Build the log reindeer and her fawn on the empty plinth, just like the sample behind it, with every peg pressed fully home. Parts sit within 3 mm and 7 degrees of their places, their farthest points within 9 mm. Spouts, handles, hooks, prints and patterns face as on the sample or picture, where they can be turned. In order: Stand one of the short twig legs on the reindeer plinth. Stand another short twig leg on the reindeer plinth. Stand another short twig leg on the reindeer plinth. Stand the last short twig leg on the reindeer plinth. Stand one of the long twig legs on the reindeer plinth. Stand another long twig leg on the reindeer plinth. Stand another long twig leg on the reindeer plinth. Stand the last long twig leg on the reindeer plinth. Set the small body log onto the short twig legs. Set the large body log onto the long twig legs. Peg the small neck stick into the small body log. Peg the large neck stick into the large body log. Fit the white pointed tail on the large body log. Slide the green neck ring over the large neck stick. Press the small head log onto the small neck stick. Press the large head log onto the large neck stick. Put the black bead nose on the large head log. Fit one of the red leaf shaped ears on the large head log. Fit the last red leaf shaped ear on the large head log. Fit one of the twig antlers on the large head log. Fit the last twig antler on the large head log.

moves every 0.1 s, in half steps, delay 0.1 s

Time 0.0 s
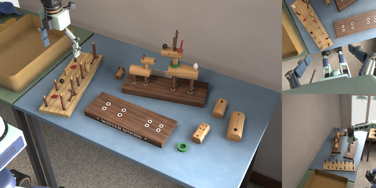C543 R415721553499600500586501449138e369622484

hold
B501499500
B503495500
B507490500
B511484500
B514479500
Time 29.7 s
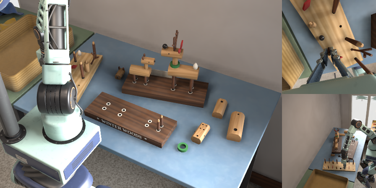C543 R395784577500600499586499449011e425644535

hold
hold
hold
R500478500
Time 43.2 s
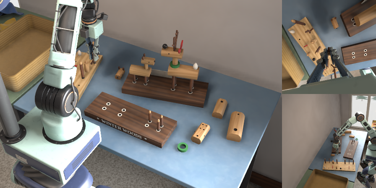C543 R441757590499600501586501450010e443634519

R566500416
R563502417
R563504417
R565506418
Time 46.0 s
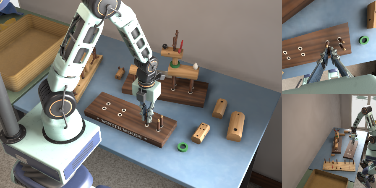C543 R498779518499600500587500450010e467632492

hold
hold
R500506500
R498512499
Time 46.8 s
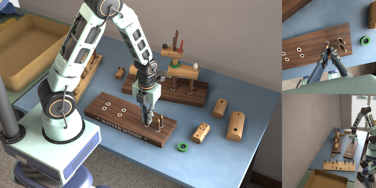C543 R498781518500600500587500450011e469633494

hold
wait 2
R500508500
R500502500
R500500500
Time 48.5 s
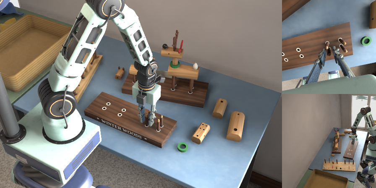C543 R498783518500600500587500450028e469633494

R500456500
R497438501
R492434509500500500503
R476440530
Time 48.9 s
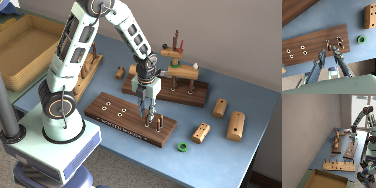C543 R497772518500600500587500450028e462629490

R458450551
R443462563
R432470568
R427476565
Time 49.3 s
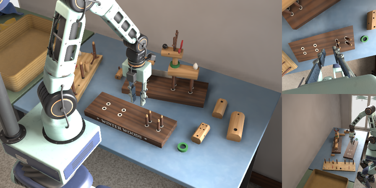C543 R487762529500600500587500450031e450624489

R422482562
R416486558
R413488551500502500500
R408490543
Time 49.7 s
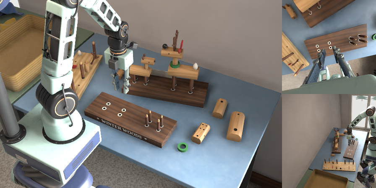C543 R470758542500600499587499450031e443623491

R404492538
R405494529
R401498522
R400500512501500503500
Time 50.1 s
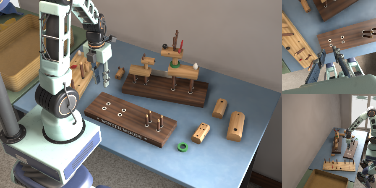C543 R449756549501600499586499449031e436622492

R399502506
R397506498
R399508490
R403512485
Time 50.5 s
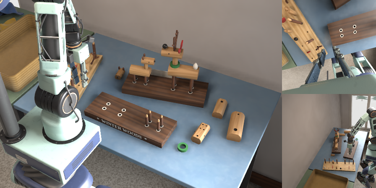C543 R427757549501600499586499449031e431622492

R408518481
R433524483
R457524489501500503500
R478516493
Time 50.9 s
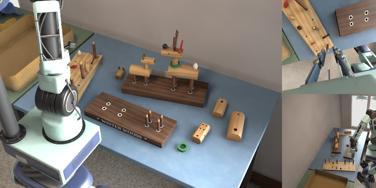C543 R410761545501600499586499449031e428622495

hold
hold
hold
R500524500e514510530
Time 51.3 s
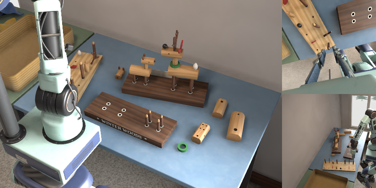C543 R408763545500600499586499449031e428623497

R502552501
R501574503
R500580500
R498564499
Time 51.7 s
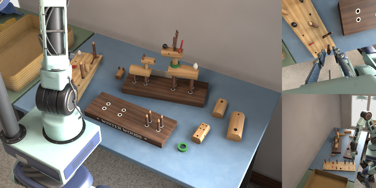C543 R408775545500600499586499449031e430627508

R499544497
R500520500
R500506500
hold
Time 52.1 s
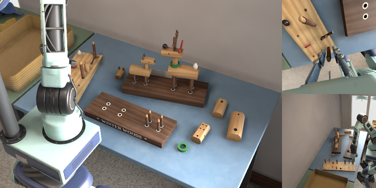C543 R408783545500600499586499449031e428632519

R501500498500500500469
hold
hold
hold
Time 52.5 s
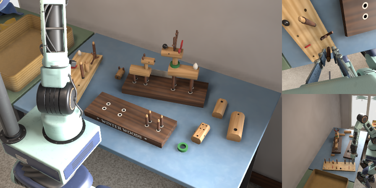C543 R408783545500600499586499449018e427632519

hold
hold
hold
hold
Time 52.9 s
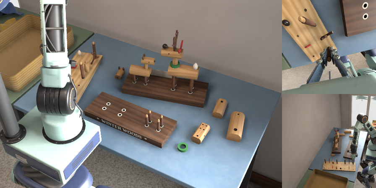C543 R408783545500600499586499449012e427632519

R500478500
R503456502
R516442505
R531440511
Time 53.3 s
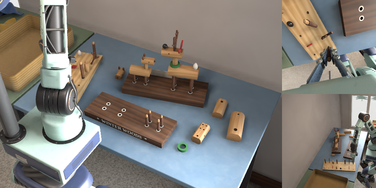C543 R409777545501600500586499449012e429629514

R556446517
R578454519
R592466519
R597476512
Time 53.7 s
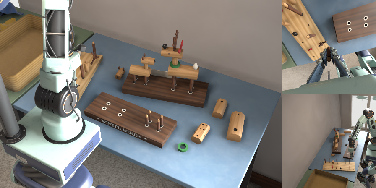C543 R422765549499600499586500449012e434624501

R598484506
R598492499499500497500
R599498490
R598504484
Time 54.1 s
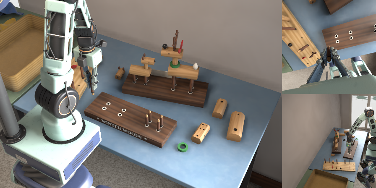C543 R444763550499600499586500449012e440624497

R594510475499498497500
R592518471
R584530469
R574540467
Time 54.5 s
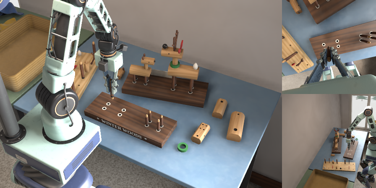C543 R464766545500600499587500450012e447625496

R549544475
R523540486
R508524495
hold
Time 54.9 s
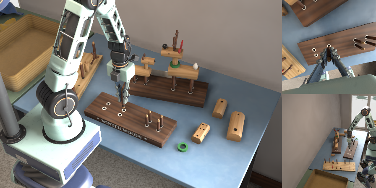C543 R473774540500600499587499450012e456629499

R500500500500500500500
hold
hold
R500504500
R500510500
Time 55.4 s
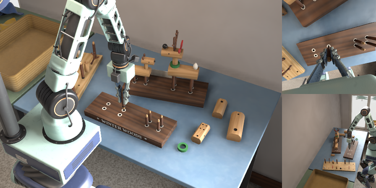C543 R473775540500600499587499450012e456629500

R499514502
R499512502
R500510500
R500510500
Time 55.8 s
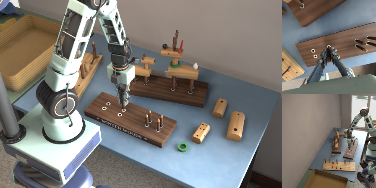C543 R473777540500600499587499450012e458630502

hold
hold
hold
R500508500
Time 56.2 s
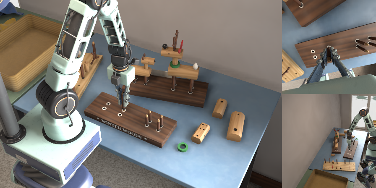C543 R473778540500600499587499450012e459631503

R500516500
R500518500
R500514500
R500516500
